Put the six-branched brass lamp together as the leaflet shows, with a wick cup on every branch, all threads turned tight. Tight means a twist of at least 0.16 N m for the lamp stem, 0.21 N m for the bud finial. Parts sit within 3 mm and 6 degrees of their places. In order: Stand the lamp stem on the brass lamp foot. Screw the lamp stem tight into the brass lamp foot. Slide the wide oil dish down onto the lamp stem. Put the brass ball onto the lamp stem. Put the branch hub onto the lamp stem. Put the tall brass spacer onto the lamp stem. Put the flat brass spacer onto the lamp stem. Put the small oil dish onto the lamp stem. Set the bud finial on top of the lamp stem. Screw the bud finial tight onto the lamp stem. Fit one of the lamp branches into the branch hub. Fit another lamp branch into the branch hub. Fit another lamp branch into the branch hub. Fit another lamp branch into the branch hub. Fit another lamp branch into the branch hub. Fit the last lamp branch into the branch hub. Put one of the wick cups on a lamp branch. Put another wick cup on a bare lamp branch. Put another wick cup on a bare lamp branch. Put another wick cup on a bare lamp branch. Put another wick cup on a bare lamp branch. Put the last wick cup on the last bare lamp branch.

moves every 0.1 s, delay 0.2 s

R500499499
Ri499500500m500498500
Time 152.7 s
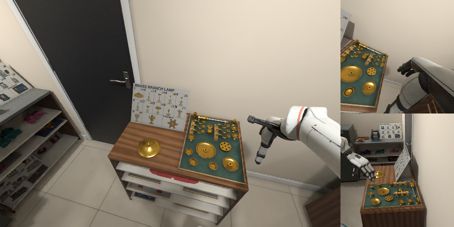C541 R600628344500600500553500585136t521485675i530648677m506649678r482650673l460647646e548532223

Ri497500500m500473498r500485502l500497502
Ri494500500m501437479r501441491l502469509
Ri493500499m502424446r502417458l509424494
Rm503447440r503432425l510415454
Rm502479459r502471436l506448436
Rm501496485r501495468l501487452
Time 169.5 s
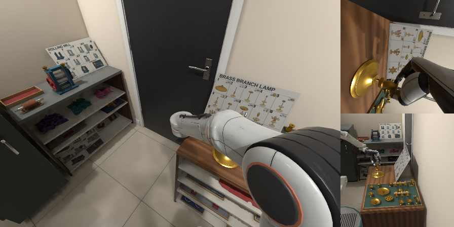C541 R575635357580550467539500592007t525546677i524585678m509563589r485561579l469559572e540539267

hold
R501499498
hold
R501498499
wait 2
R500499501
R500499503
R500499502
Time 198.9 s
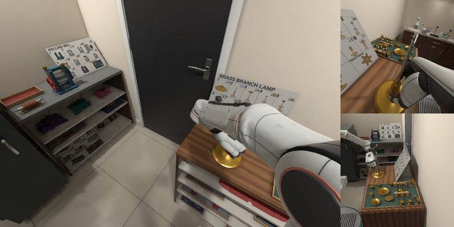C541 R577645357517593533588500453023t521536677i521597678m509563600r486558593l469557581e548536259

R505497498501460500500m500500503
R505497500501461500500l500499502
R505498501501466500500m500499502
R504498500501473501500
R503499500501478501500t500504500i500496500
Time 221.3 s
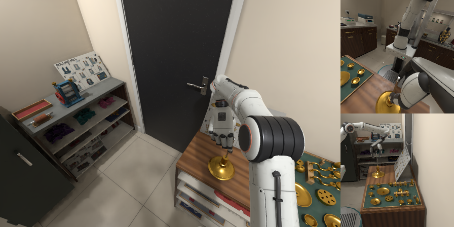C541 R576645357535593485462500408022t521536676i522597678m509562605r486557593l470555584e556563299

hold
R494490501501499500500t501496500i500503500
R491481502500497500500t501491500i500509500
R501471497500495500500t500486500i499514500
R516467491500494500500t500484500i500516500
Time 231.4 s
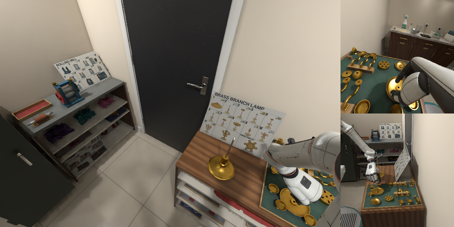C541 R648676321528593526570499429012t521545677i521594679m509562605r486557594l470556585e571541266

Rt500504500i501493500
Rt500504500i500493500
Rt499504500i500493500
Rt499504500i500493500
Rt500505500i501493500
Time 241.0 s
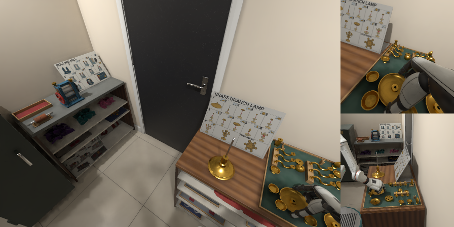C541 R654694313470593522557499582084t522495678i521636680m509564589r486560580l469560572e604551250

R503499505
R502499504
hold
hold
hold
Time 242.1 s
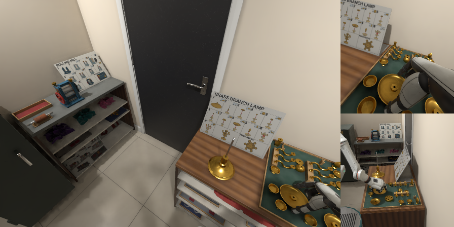C541 R656691315470593523557498582073t522502679i521629681m509564589r486560580l469560572e603551250

Rm500499501
R499497499t499501500i500499500
Rt499489497i499511497m500498517r500497514l501496512
hold
Rt500491497i500508497m500500512
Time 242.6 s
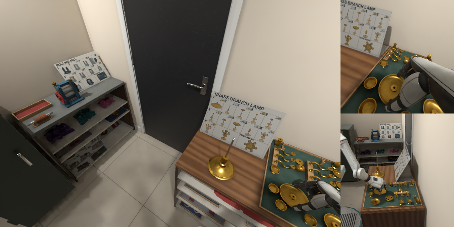C541 R655688315470593522557498582066t521507680i522626681m509563590r485560580l469559573e601549250

Rt500500499i500500499
Rt500501500i500499500
Rt500507501i500494501m500500498r500500499l501500499
R500500501t500504501i500496501m500500499
R500499502t500497501i500503501l501500500
R500499502t500488500i500510500m500500501r500500501l500500501
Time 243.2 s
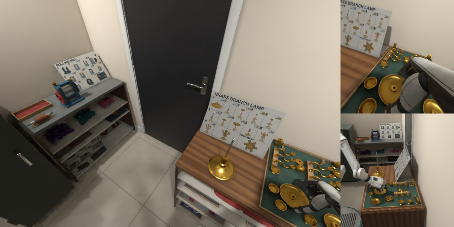C541 R655688315470593522557498582077t521500677i521633678m509562605r485558593l470556584e601549250

R500499502t500488499i500511499
R500499502i500507498
R500499502
R500499502
hold
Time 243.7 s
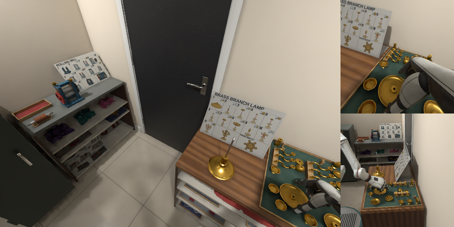C541 R656688316470593522557499582091t521489677i521642678m509562605r486558594l469555585e602549250

R500499501
hold
hold
R499500499
R499504500
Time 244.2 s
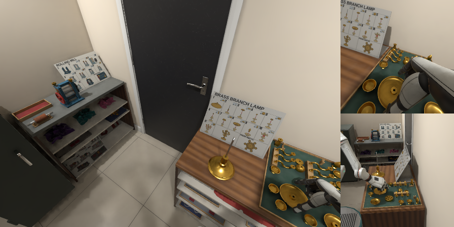C541 R656688317470593522557499582090t521489677i521639679m509562605r486558594l469556585e602549251

R500507500
R500509500
R499509500
R499507500
R499504499500500500500
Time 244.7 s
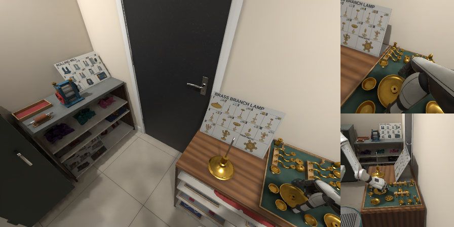C541 R656691318470593522557499582090t521489677i521639679m509562605r486558594l469556585e604551251

R500501499
hold
hold
Rt500502500i500502499
R499500500t500508500i500500499
Rt500505500i500500499
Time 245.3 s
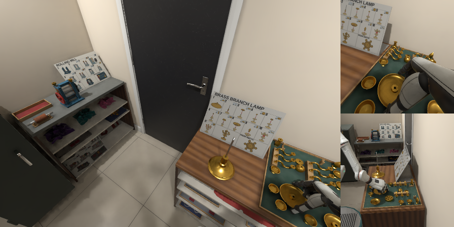C541 R656693318470593522557499582090t521489677i521639679m509562605r486558594l469556585e605552252

Rt500499500i500507498
Rt501505502i500501500m500500499r500500499l501500499
Rt501513502i500494501m500499495r500500496l501500496
Rt500518502i500488502
Rt500515502m500500495r500500496l501501496
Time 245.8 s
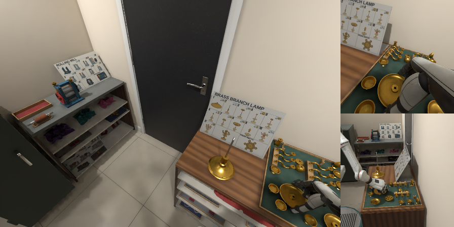C541 R656693318470593522557499582085t521492677i521636680m509562605r486558594l470555584e605552252

Rt500514502i501488502m500500495r500500496l501501496
Rr500501496
Ri500488502m500500496r500501496l500501497
Rm500500496r500501496l500501497
hold
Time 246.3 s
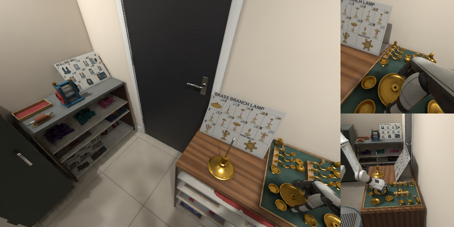C541 R656693318470593522557499582080t521496678i522635680m509561597r486558587l470557578e605552252

Rm500501496r500501496l500501497
hold
hold
R499498499m500502498r499502498l500501499
R499497499
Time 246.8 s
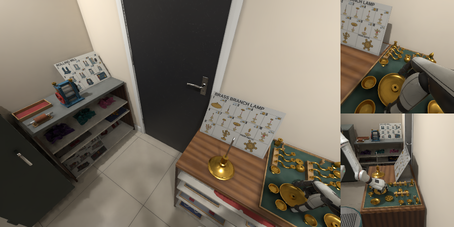C541 R656693318470593522557499582081t521496677i521635680m509563591r486559581l469558573e605552252

R500496500
R500495500
hold
R499497499
Ri501489501
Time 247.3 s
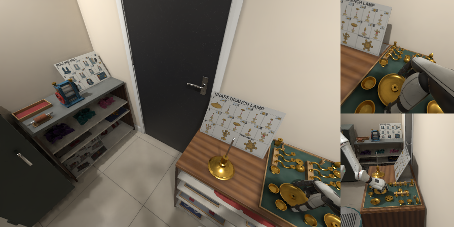C541 R656692318470593522557499582081t521498678i521635680m509564589r485560580l469559572e604552252

Rt500512501i500491501
R498502500
hold
hold
Rt501501501i500501500m500499504r500499502l501499502
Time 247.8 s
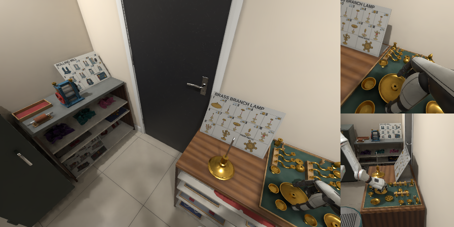C541 R657691318470593523557498582070t521504679i522627681m509564589r485560580l469559572e604551251

R499501501t501491499i500511498m500497510r500498505l501498504
Rt501485498i500517496m500500511r500497511l501497510
R499502501t500486498i499518496m500498511r500499507l501498506
R499501501i500513497m500500507
R500500501i500507498r500500503l500500502
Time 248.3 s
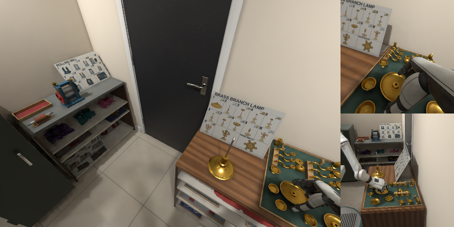C541 R656692318470593523557498582087t521493677i522639679m509563600r486557588l469556580e604551251

R500500501499500501500i500503499
Rm500500501r500500503l500500502
R499499500i499499500r500500502l501500502
R499499500
Ri499497501l501499501
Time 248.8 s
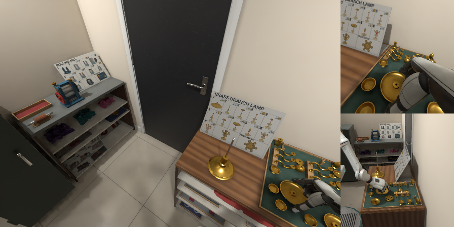C541 R657692318469593522557499582096t521489676i522650676m509562605r486558592l469556583e604552252

Ri500496501
Ri500495502
hold
Ri500495502
Ri501494502
hold
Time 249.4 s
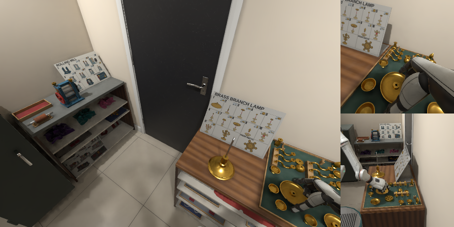C541 R657692319469593522557499582095t521489676i521647676m509562606r486557593l470555584e604552252

R499499500
R499497500
R500496501
R502496503i499501499
R504497505i499503499
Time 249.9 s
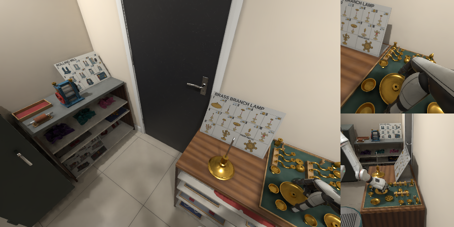C541 R656691319469593522557499582091t521489676i522641679m509562606r486557593l470555584e604551252

R504499506i500505499
R503500504
R501499502500500499500i500503499
R500499500
hold
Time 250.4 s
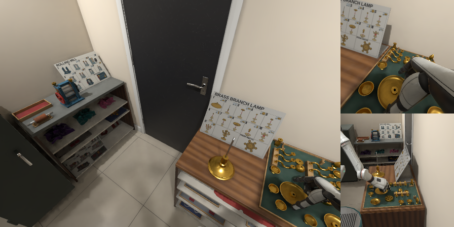C541 R658691321469593522557500582093t521488676i522643678m509562606r486557593l470555584e605552253

hold
hold
R498500498501500500500
R497501496
R498503496
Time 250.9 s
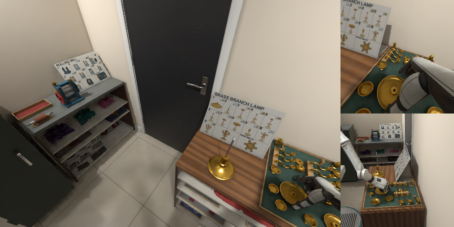C541 R659691321470593522557499582093t521488676i521644677m509562606r486557593l470555584e605552253

R499504498
R499504499
R499503499
hold
hold
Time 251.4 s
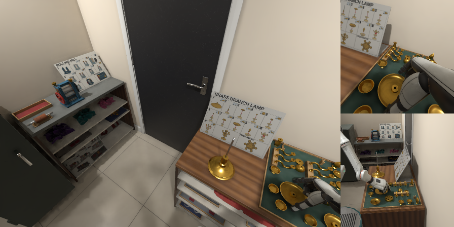C541 R658693320470593522557499582093t521488676i521644677m509562606r486557593l470555584e606553253

hold
Rt500506500i500493500
R500500500
Rt500505500i500494500
Rt500505500i500494500
Rt500500501i500493500
Rt500499500i500494500
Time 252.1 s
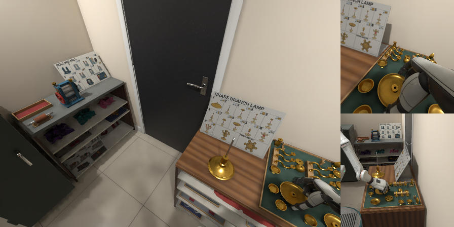C541 R658693320470593522557499582084t521494676i521637678m509562606r486557593l470555584e606553253

Rt500506501i500496501m500500499
Rt500514501i500491501m500500496r500500497l500501497
Rt500520502i500485502m500499495r500500496l501500496
Rt500519502i501483502m500500495r500500496l501501496
Ri501482501m500500495r500500496l501501496
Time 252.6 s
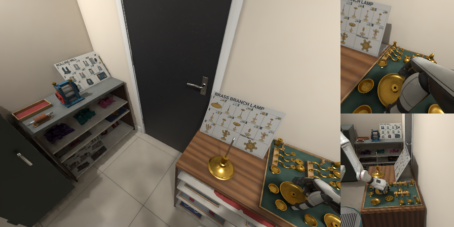C541 R658693320470593522557499582080t521496677i521632678m509562604r486557593l470555584e606553253

Rm500500496r500501496
Rm500500496r500501496l501501497
Ri501483501m500500496r500501496l500501497
Rm500500496r500501496l500501497
Rm500500496r500501496l500501497
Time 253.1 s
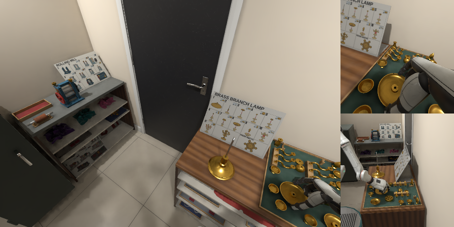C541 R658693320470593522557499582079t521496677i521631678m509562596r486558586l470557578e606553253

hold
Rm500501497r499501497l500501498
hold
Rm500502498r499502499
hold
hold
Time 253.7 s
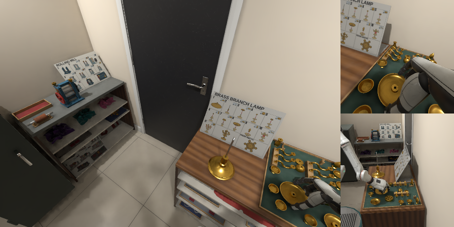C541 R658693320469593522557499582080t521496677i521631678m509563589r485560580l469559572e606553253

R499497499
R499494499
R499492500
R500492500
R500494500
R500495499
R499496499
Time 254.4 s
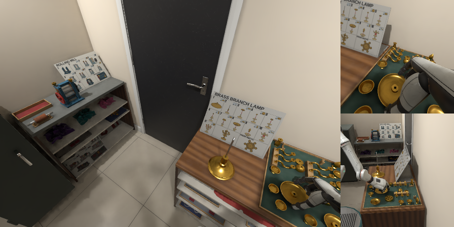C541 R658691320470593522557499582080t521496677i521631678m509564589r485560580l469559572e605552253

hold
hold
R499491500
R498481501t502519501r500501499
R494471506500498500500
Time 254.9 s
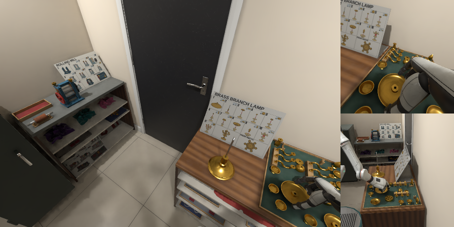C541 R658690320470593522557499582080t521496677i521631678m509564589r485560580l469559572e604552252

R488465511500495500500
R481460518500493500500
R476460522500492501500
R472461525500491501500
R470461527500490501500
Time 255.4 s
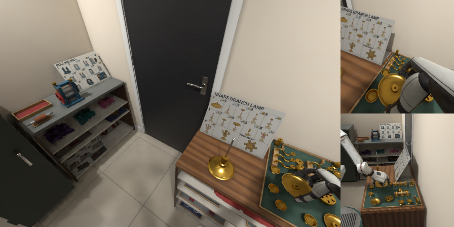C541 R653675325469593521552498586080t521497676i521632678m509564589r486561580l469559572e594545251

R468461527500489501500
R469464526500489501500
R467464526500489502500
R466465525500488502500
R464466524500488501500
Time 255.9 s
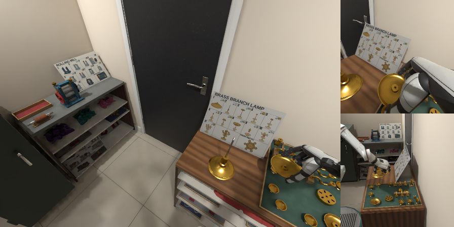C541 R637655339465593513535500594080t521497676i521632678m509564589r486561580l469559572e581539251

R463466524500489501500
R461467522500490502500
R461468520500490502500
R463470517501491501500
R465474513501493501500
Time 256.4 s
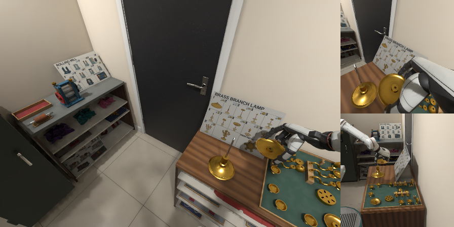C541 R617638351462593504515501599080t521497676i521632678m509564589r486561580l469559572e572536251

R470479507500495501500
R474482505500496501500
R480486503
R486491501501498501500
R493495499
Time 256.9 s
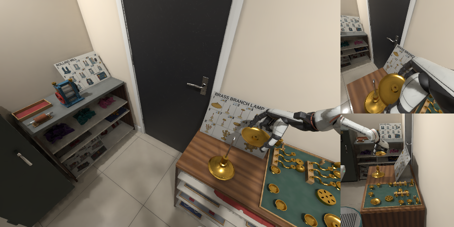C541 R599626357462593500503502600080t521497676i521632678m509564589r486561580l469559572e566534248

R497497499
R499498499500500501500
hold
hold
hold
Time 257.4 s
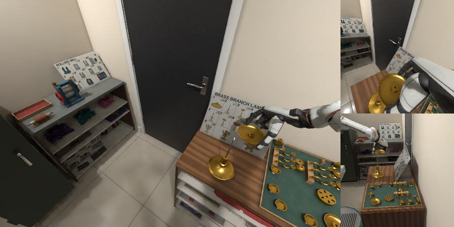C541 R594623358461592499501501600080t521497676i521632678m509564589r486561580l469559572e564534247

hold
R501498498
hold
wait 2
R493498499
R485499499501500500500
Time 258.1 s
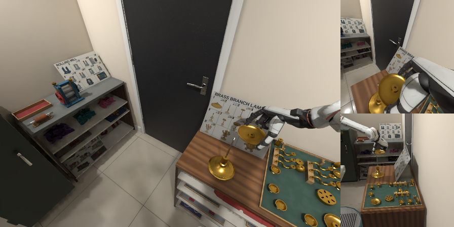C541 R595623357461592499501501600080t521497676i521632678m509564589r486561580l469559572e564534247

R478500498
R475501498501500501500
R476500499502500501500
R479500499
R483499499
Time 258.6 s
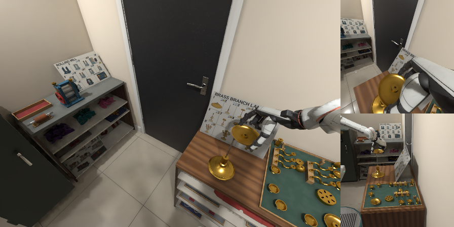C541 R586624357460592500501500600080t521497676i521632678m509564589r486561580l469559572e561533244

R489499499501500500500
R495499499
R498500499
R500501499
R500502499
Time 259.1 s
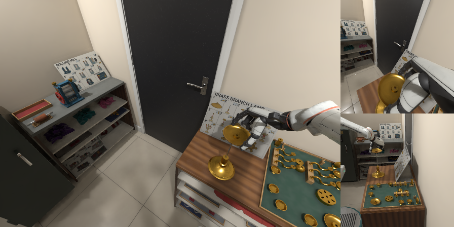C541 R578625358461592502501498600080t521497676i521632678m509564589r486561580l469559572e558532241

R500502499
R500503499
R500504499
R500505499
R499505499
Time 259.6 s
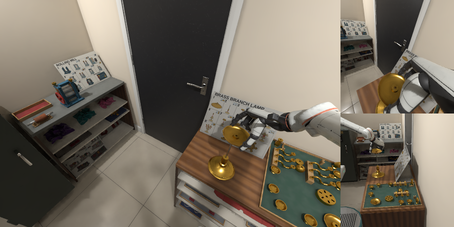C541 R578626358460592502501498600080t522497676i522631678m509564589r486561580l469559572e558532242

R499503499
hold
hold
R499497499
R499494499
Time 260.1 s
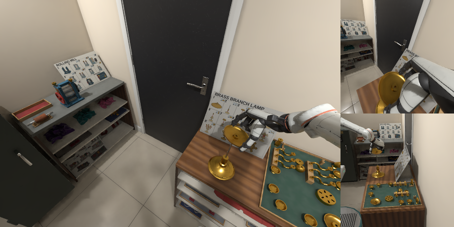C541 R578627358460592502501498600079t522497676i522630678m509564589r486561580l469559572e558532242

R500491500
R502490499
R509493499
R517497499
R520499499
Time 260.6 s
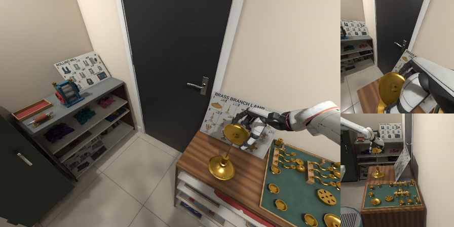C541 R578624358460592502501498600079t522497676i522630678m509564589r486561580l469559572e558532241

R520499498
R520499498
R521498499
R519498499
R517499498
